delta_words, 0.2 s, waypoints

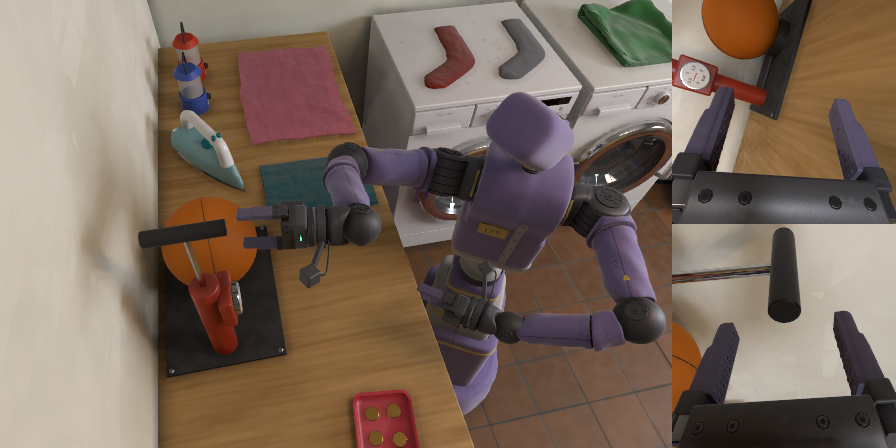R -124 634 462, -100 1 -6, -1 -100 -3, 68. L 210 931 517, -86 13 50, 29 92 25, 68. Camera 1904, 2 80 60, 100 -2 0

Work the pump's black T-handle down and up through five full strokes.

R left 4 up 1 near 2 tipnear 2 L right 0
